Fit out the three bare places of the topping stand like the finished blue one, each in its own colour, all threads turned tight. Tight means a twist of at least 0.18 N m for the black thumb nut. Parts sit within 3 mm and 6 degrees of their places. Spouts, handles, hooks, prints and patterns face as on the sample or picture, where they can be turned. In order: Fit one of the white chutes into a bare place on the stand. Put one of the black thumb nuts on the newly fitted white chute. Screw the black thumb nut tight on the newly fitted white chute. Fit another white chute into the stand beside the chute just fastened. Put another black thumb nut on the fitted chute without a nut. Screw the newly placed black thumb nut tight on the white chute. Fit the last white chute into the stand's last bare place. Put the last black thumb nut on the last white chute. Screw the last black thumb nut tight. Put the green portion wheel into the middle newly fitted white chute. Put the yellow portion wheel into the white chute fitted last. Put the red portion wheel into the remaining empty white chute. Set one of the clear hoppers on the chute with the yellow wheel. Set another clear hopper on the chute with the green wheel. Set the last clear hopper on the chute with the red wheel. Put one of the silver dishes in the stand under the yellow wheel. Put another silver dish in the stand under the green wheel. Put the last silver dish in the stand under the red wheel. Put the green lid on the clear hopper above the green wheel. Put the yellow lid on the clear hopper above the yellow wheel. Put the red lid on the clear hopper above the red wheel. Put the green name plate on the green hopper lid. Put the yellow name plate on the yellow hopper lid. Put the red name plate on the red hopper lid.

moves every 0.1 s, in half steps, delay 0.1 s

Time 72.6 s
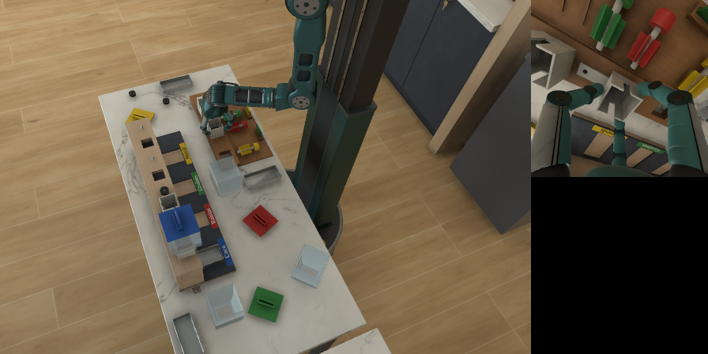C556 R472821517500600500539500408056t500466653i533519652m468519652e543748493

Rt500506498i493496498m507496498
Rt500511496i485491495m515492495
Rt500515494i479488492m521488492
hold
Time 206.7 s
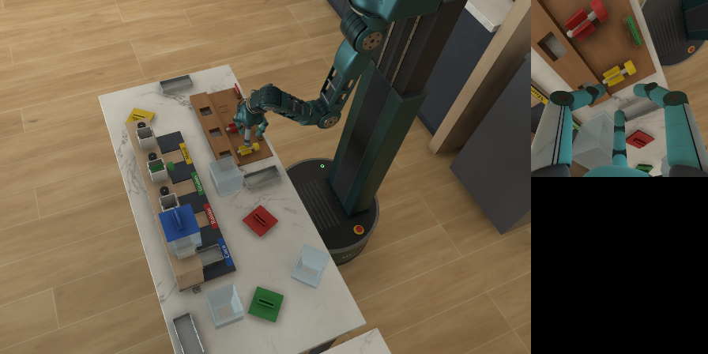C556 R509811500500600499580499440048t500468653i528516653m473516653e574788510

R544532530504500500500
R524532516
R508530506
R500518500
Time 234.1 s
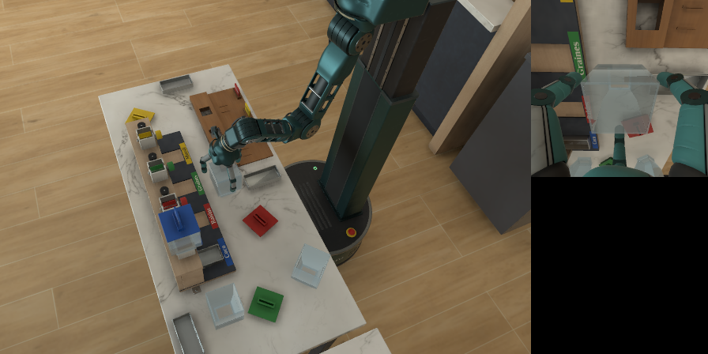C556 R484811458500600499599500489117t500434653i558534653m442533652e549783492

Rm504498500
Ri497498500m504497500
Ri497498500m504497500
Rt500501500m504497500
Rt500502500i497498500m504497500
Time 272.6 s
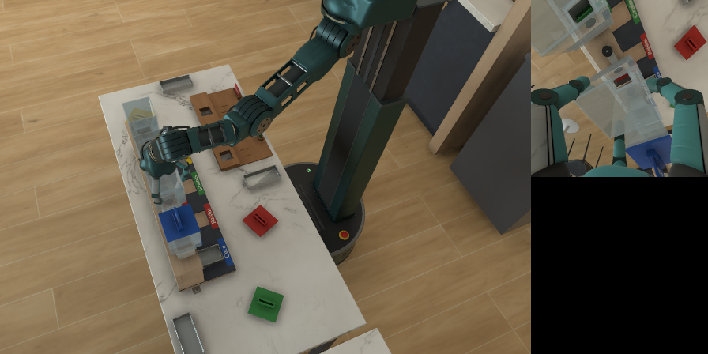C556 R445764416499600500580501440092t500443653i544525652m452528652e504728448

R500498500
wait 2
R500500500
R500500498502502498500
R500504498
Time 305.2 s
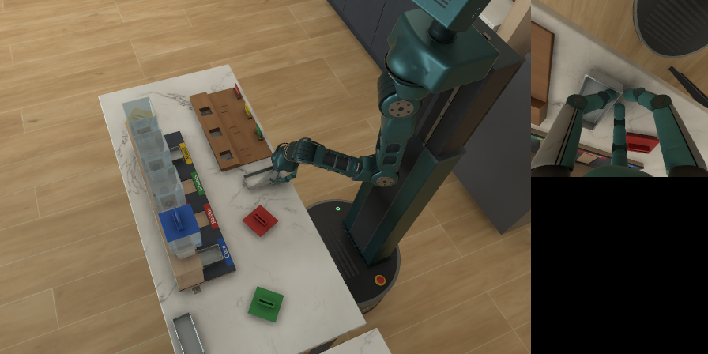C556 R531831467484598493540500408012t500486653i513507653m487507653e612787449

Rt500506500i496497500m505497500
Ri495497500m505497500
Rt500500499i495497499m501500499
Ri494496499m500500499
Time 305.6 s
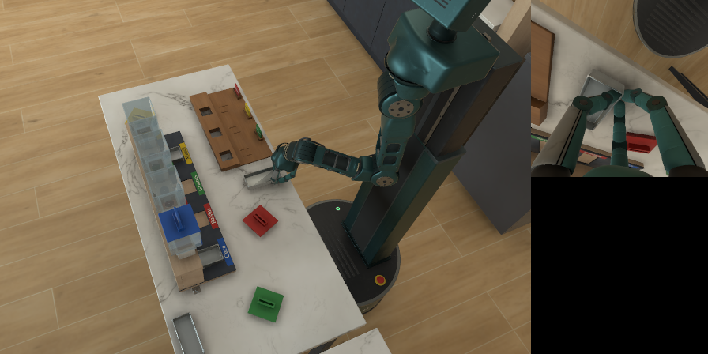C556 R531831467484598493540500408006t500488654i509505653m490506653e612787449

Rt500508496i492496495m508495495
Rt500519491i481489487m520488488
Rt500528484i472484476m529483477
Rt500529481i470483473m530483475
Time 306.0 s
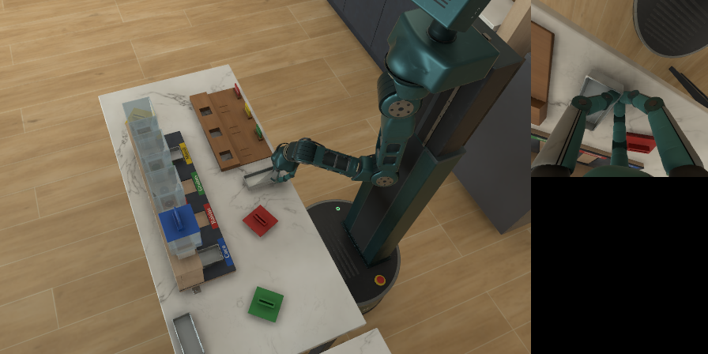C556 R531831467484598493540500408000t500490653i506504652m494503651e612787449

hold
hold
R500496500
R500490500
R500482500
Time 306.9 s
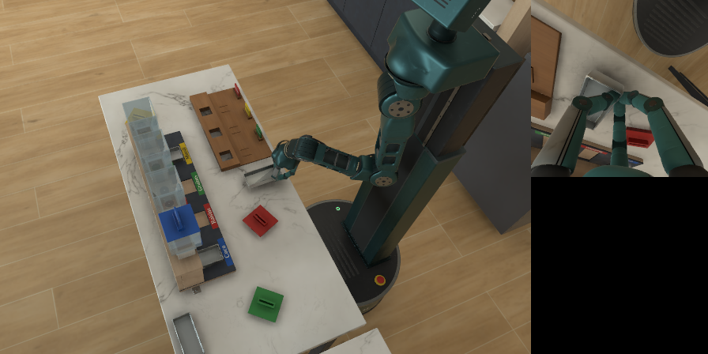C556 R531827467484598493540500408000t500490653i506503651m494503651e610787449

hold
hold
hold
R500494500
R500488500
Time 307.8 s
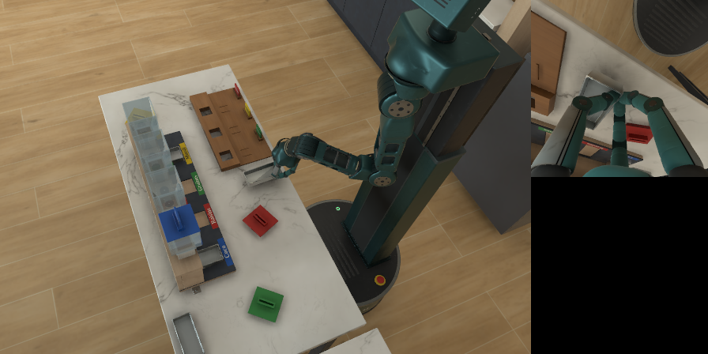C556 R531825467484598493540500408000t500490653i506503651m494503651e610787449

B516500501
B532500500
B545500500
B552500500
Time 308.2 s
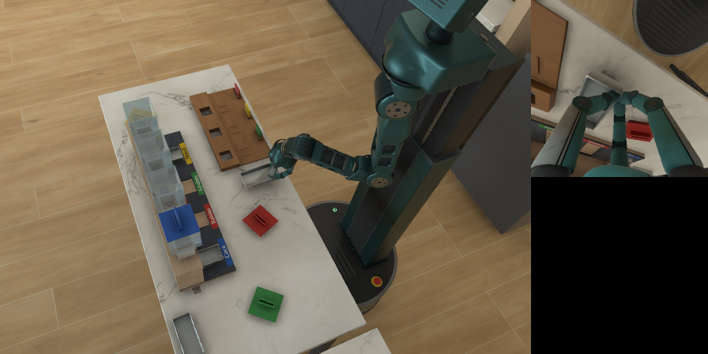C556 R523825464483598493540500408000t500490653i506503651m494503651e599787445

B551500500
B542500500
B527500500
B511500500
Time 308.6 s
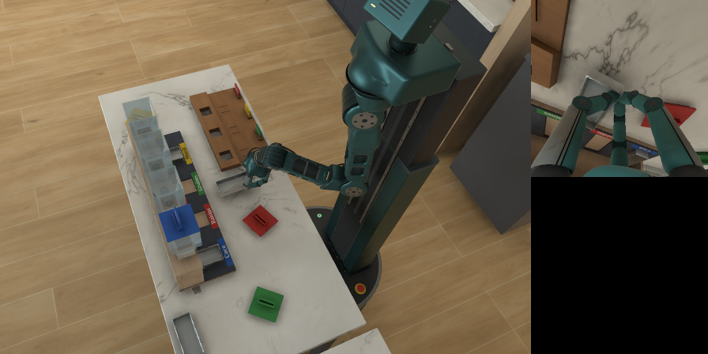C556 R504825455485599493540500408000t500490653i506503651m494503651e583787438

hold
hold
hold
hold
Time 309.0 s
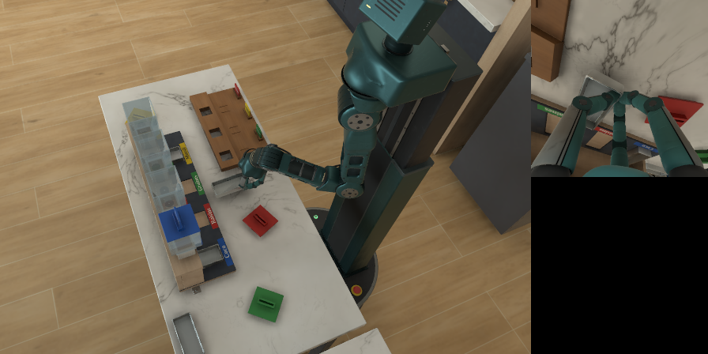C556 R504825455484598493540500408000t500490653i506503651m494503651e583787437

R494500500
R482496502
R466490504
R440484507498502502500
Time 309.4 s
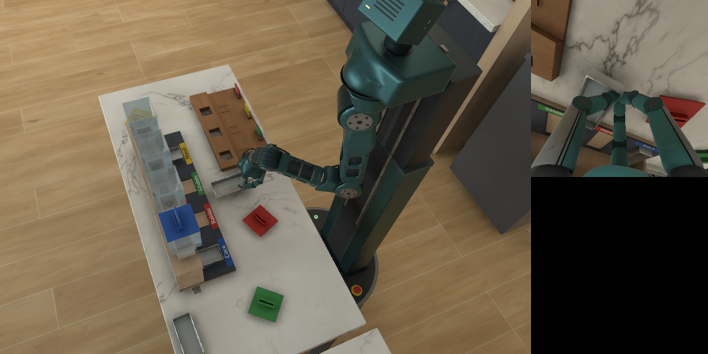C556 R500824455484598493540500408000t500490653i506503651m494503651e578788438

R420482509
R406480511498502502500
R402480507
R402484497
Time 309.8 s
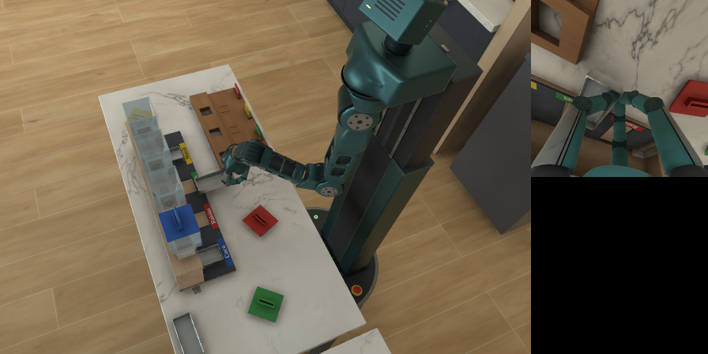C556 R483821457483598492539499408000t500490653i506503651m494503651e559787440

R402492487500500502500
R412500477
R424506473
R442510475
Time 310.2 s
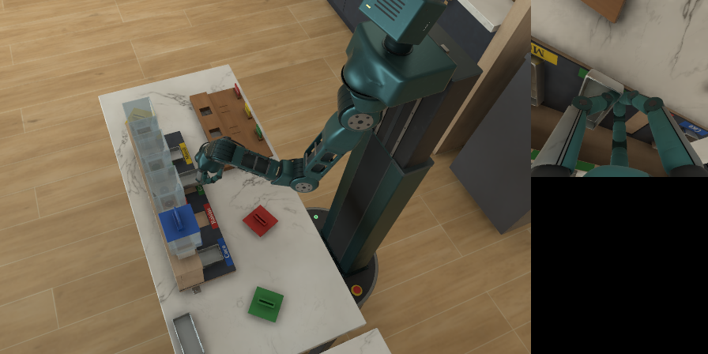C556 R464820454483598492539499408000t500490653i506503651m494503651e542783439

R458512482
R478512490
R492512496
R500508500
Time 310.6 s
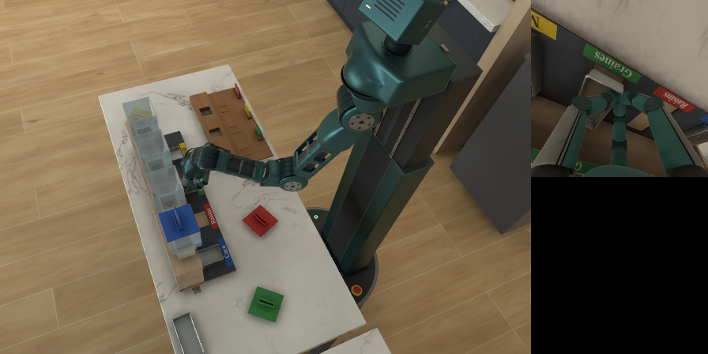C556 R456823450483598492539499408000t500490653i506503651m494503651e537782439

R500504500500500502500
R500500500
hold
hold
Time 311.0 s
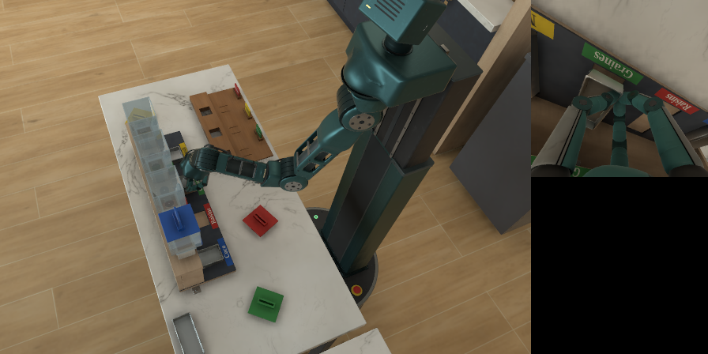C556 R456823450482598492539500408000t500490653i506503651m494503651e538782439

hold
R502504500
R502508500500502498500
R502508502
R500506502
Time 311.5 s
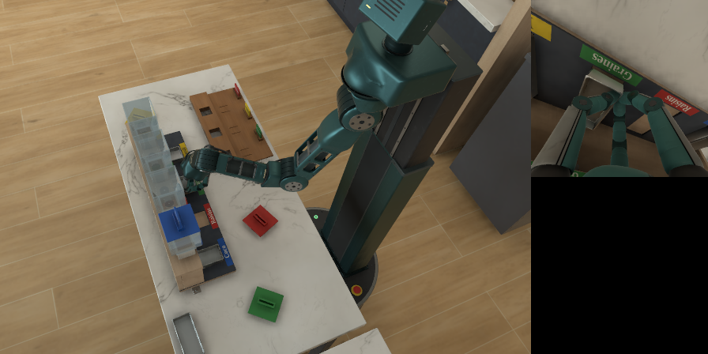C556 R456825451483598492538499408000t500490653i506503651m494503651e537782439

hold
R502502500
hold
hold
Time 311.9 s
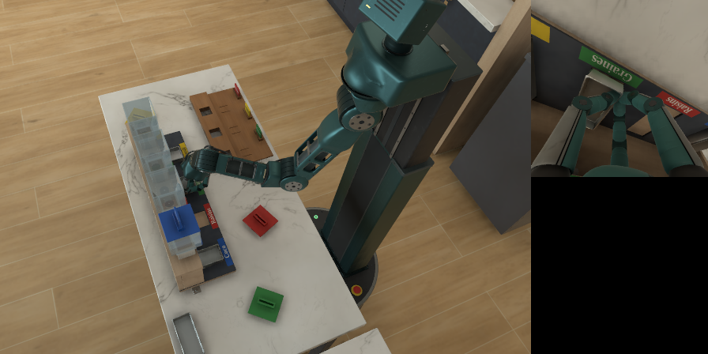C556 R456825451483598492538499408000t500490653i506503651m494503651e538782439

hold
R500502498502500496500
R500504498504500492500i472483475m529483475
R498506498502498492500
R496506500
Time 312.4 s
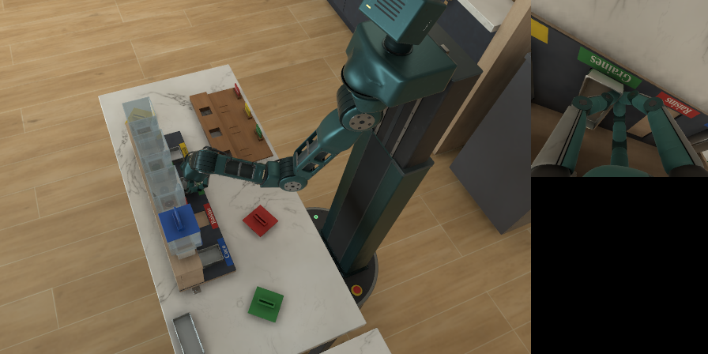C556 R456826450487599493539499408000t500490653i506503651m495503651e536781438

R494506500
R492504498
R492502496500500502500
R494504496500500504500
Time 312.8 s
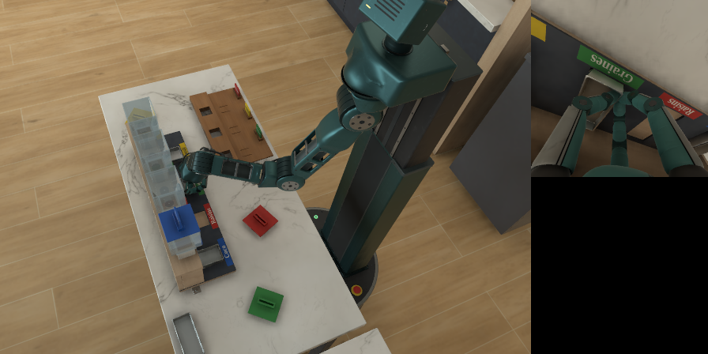C556 R455827450487599493539499408000t500490653i506503651m495503651e535781438

R498504498498500506500
R498504500498500506500
R500504500498500504500
R502502500
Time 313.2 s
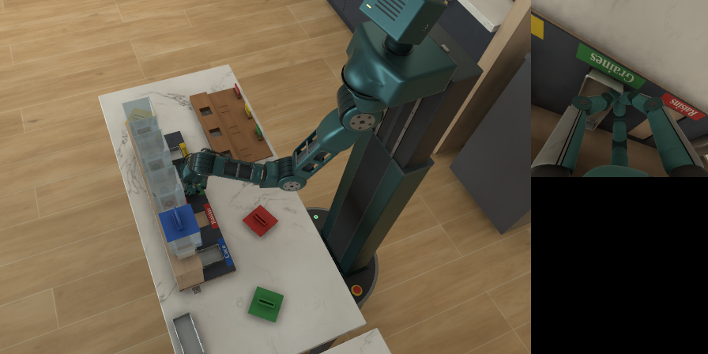C556 R455828450484598492539499408000t500490653i506503651m495503651e536781438

R502502502
hold
hold
hold
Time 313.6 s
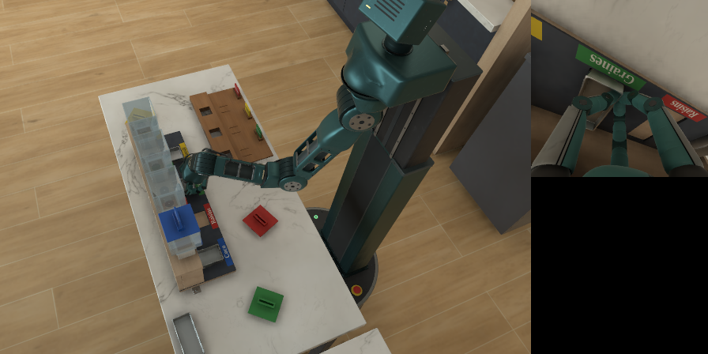C556 R455828450484598492539499408000t500490653i506503651m495503651e537782438

hold
Rt500522487i477487482m523486482
Rt500508496i492495495m508495495
Rt500499500i501500500m499500500
Rt500499500
Rt500499500i501501500m499501500
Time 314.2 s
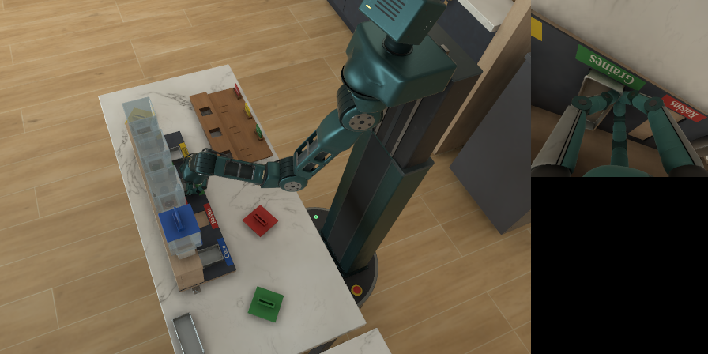C556 R455828450484598492539499408002t500488654i507504652m493504652e537782438

Rt500499499i502501499m498501499
Rt500496499i505503500m495503500
Rt500492499i509505500m491505500
Rt500494499m491505501
Rt500497500m495503501
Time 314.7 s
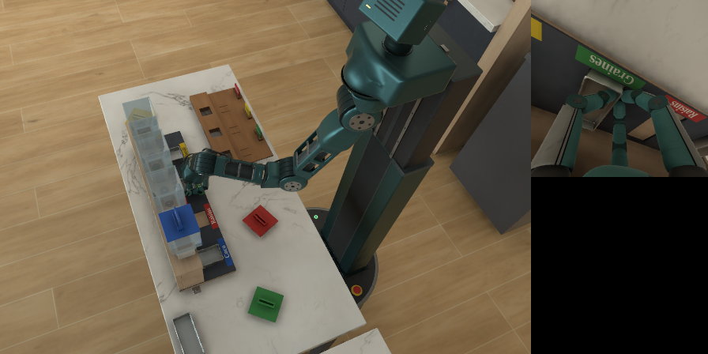C556 R455829450484598492539499408019t500480653i514508652m486508651e537782439

Rt500501500i502501501
Rt500501500
hold
R500500498
Ri501501501
R500498500
R500488500
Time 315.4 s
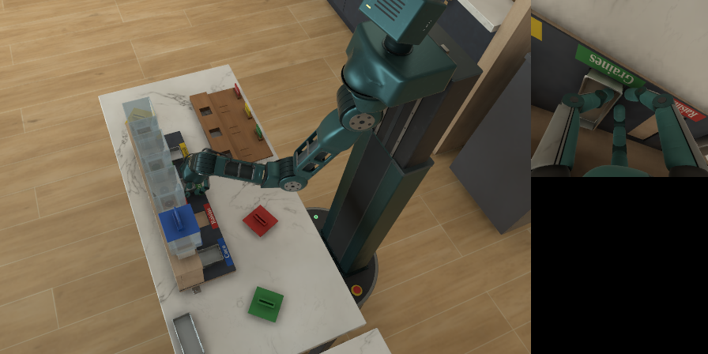C556 R455828450484598492539499408021t500481652i516509652m484509652e537782438

R500478500
R500472500i500500499
R500474500
R500484500
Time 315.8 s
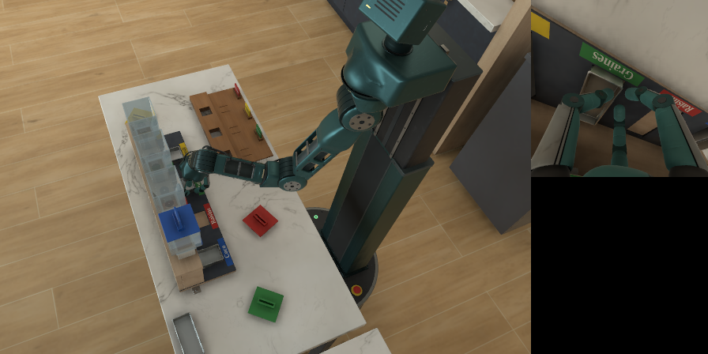C556 R455823450484598492539499408021t500481652i516509652m484509652e536781438

R500494500
hold
hold
R516494492500496500500t500499500i501501500m499500500
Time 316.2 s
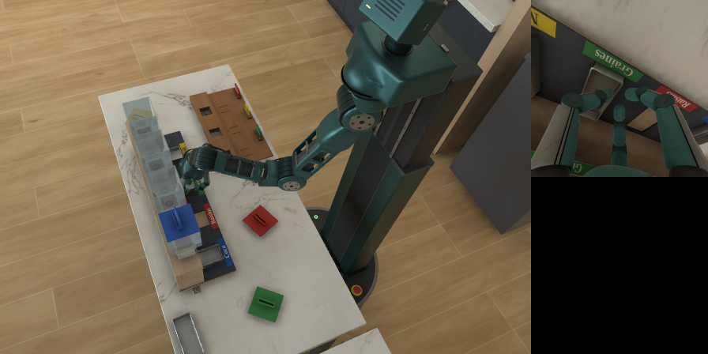C556 R455822450484598492539499408021t500481652i516509652m484509652e536781438

R536488482502488500500
R560482469506478500500
R578476461506472498500
R588472455506468498500
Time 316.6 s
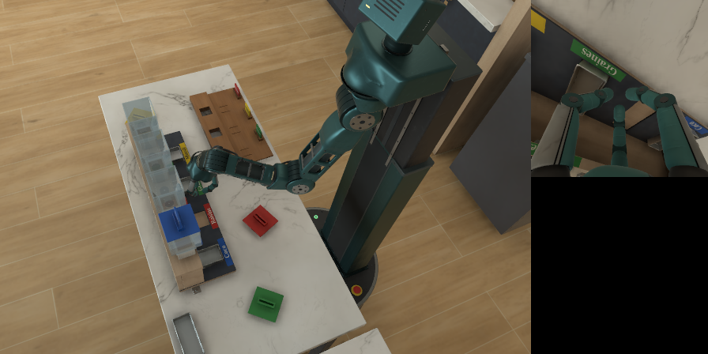C556 R467819444485599493551502414023t500480652i517510652m483510652e547785437

R589472449506468496500
R585470443506468496500
R579468437506466496500
R573466429506466496500
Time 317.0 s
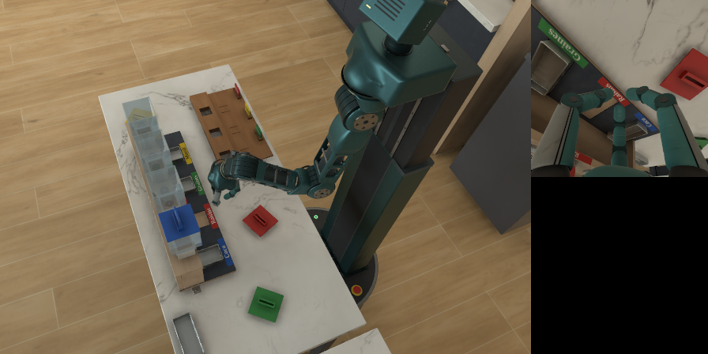C556 R485812432488599495571505429023t500480652i517510652m483510652e561788436

R565464421504466496500
R555464413504466494500
R543464408504466494500
R529462402504466496500
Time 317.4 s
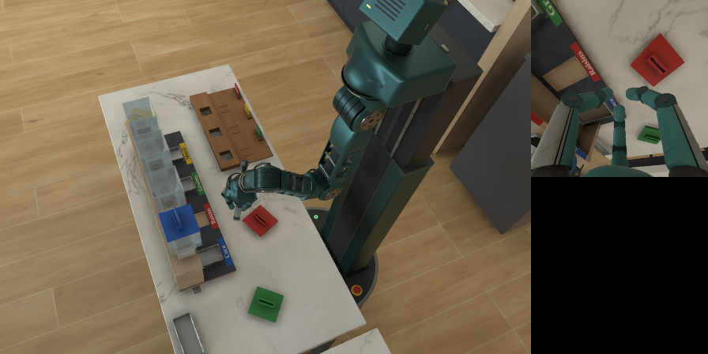C556 R498804415491600496586506449023t500480652i517510652m483510652e563788434

R517462398504466496500
R503464394504466494500
R493466394502466494500
R483466396502468494500
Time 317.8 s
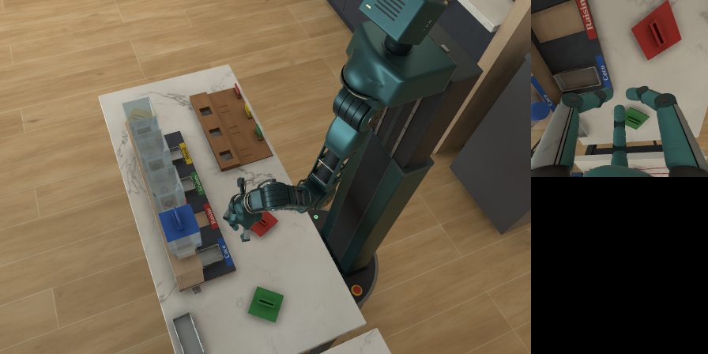C556 R499796393495600498596504472023t500480652i517510652m483510652e554785422

R475468398502472496500
R469468400500482496500
R467470404500494496500
R469474416500504496500
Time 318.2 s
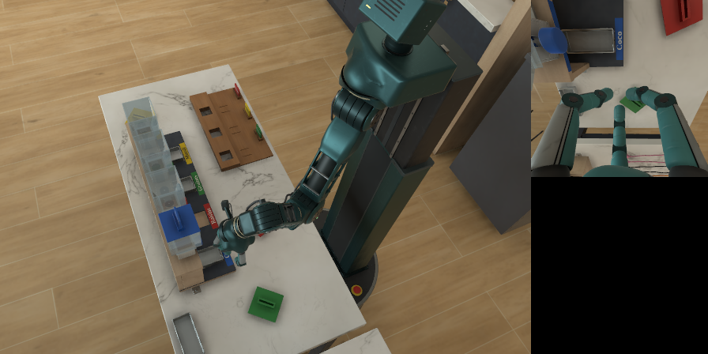C556 R493789369499600500599501485023t500480652i517510652m483510652e543777406

R475480430500510496500
R485488432496500498500
R493496428494486498500
R499518426492476498500
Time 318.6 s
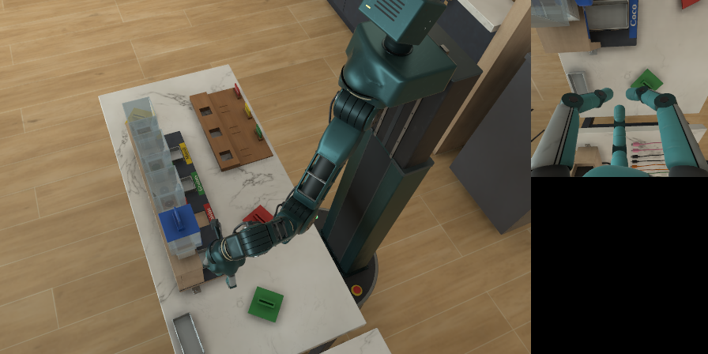C556 R490787356502600499599498487023t500480652i517510652m483510652e538770396

R499536424492474498500
R495548432492474500500
R485550444490474500500
R460560468490472500500
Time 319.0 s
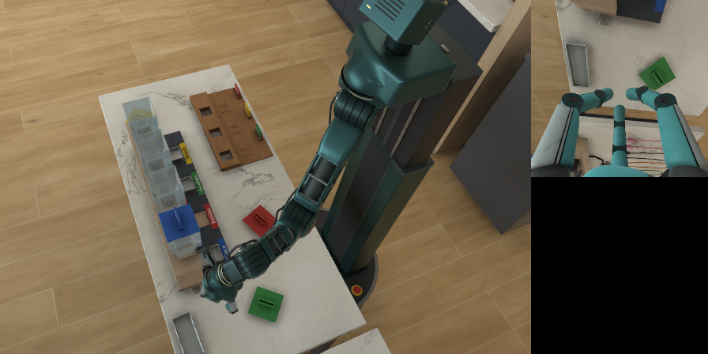C556 R488797340504600493600497509023t500480652i517510652m483510652e538768394

R436566487488470500500
R420570507488468500500
R414568519488466500500
R424562521488470502500
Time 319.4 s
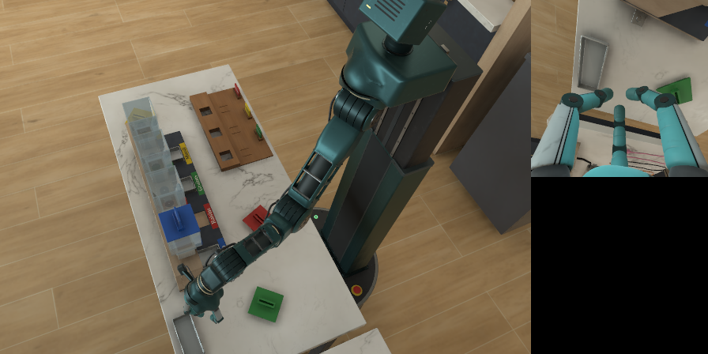C556 R472812341507599487595497532023t500480652i517510652m483510652e531768399

R442554517490476502500
R466546512494484502500
R484536508496492502500
R496520504
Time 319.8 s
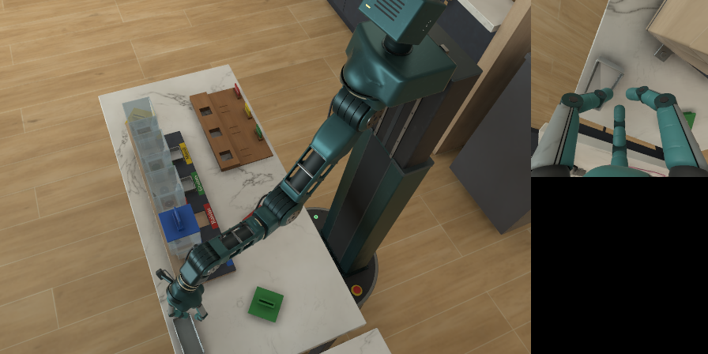C556 R465821343508598484591499542023t500480652i517510652m483510652e527767402

R498508502
hold
hold
R500514502500500502500
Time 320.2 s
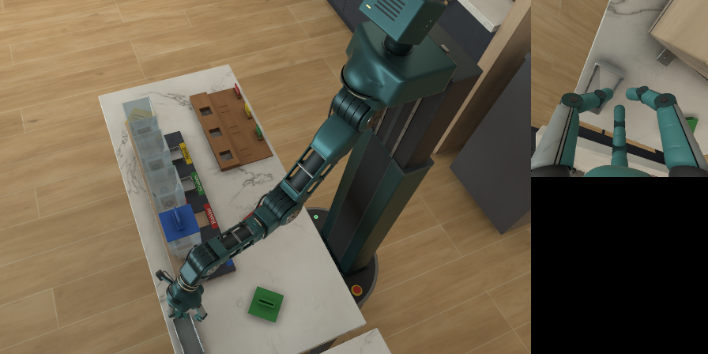C556 R465821343508598484591500542023t500480652i517510652m483510652e527767402

R500532502
R502538502500498502500
R500534502
R500530502
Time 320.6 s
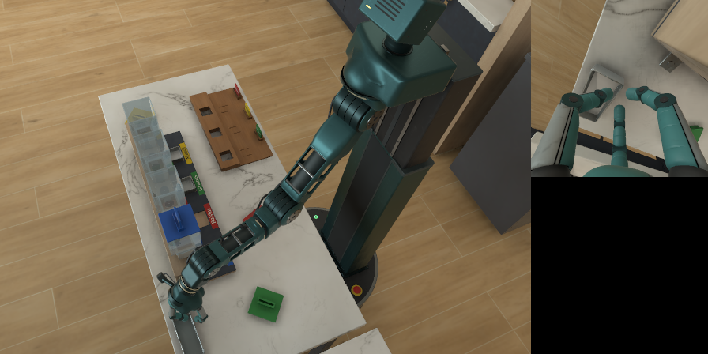C556 R465828343507599484590501543023t500480652i517510652m483510652e528768403

R500522500
R500512500
hold
hold
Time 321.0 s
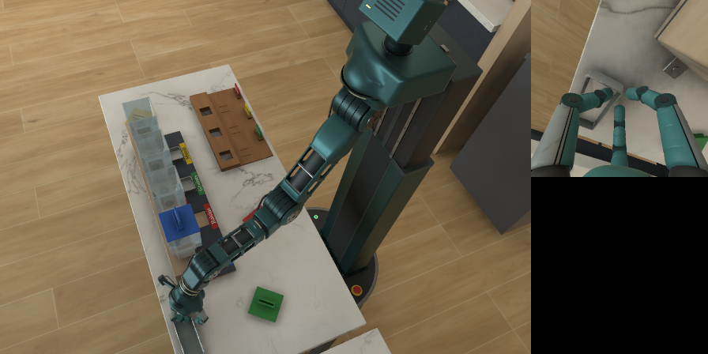C556 R465831344507598484590501543023t500480652i517510652m483510652e528768403

hold
Rt500505500i496498500m504498500
hold
Rt500505500m504498500
Rt500505500i496498500m504497500
Rt500505500i496498500m504498500
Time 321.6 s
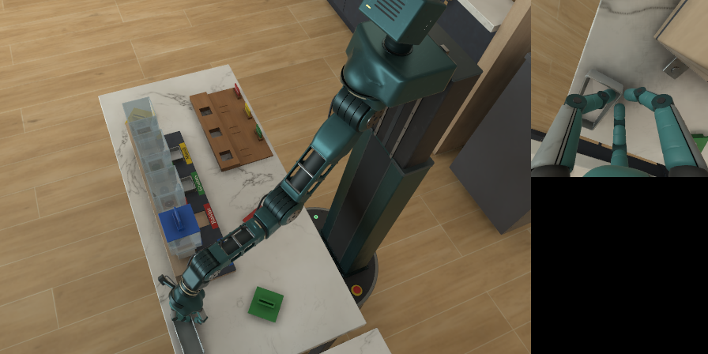C556 R465831344507598484590501543014t500485652i514508652m486508652e528768403

Rt500505500i496498500m504497500
Rt500505500i496498500m505497500
Rt500500499i496497500m501500500
Rt500499499i495497499
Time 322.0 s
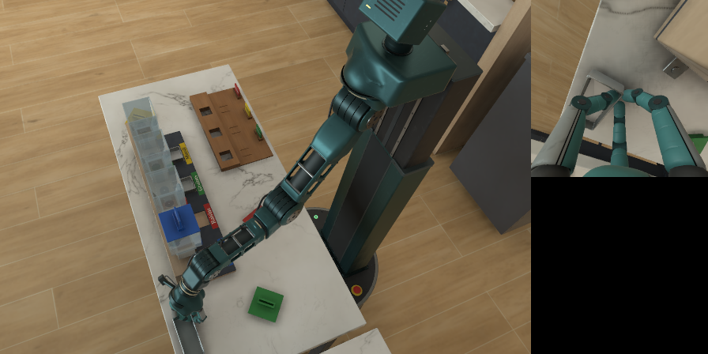C556 R465831344507598484590501543007t500489653i511506653m490506653e528768403

R500500500i494497499
Ri494497499
Rt500511495i488493492m513492492
Rt500521488i478487482m524486482
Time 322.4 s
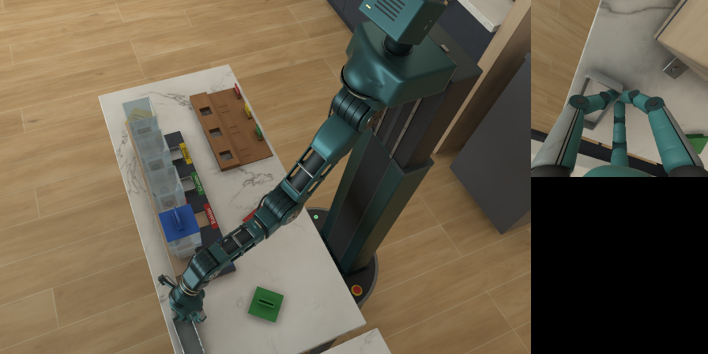C556 R465831344507598484590501543005t500487653i507504653m490506653e528768403

Rt500527483i471483473m531482474
Ri472484475m528484476
Ri472484475
hold
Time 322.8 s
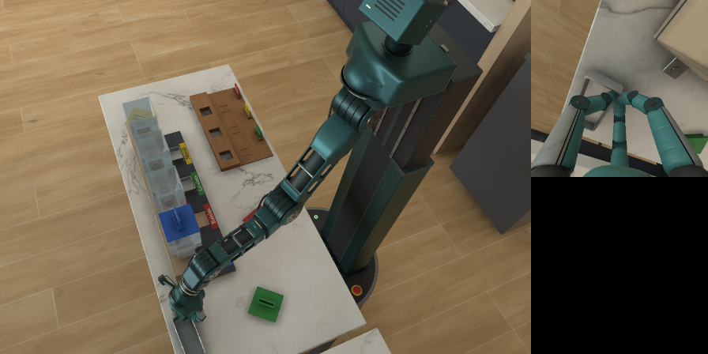C556 R465831344507598484590501543000t500490652i505503651m494503650e528768403

hold
R500494500
R500488500
R500484500
R500480500
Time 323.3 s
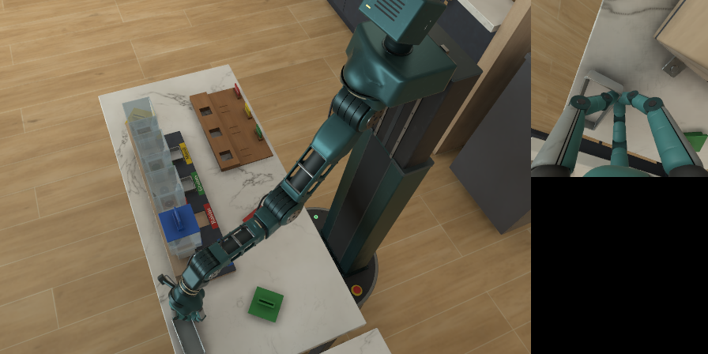C556 R465829344507599484590501543000t500490652i505503651m494503650e528768403

R500480500
R500486500
hold
R500498500
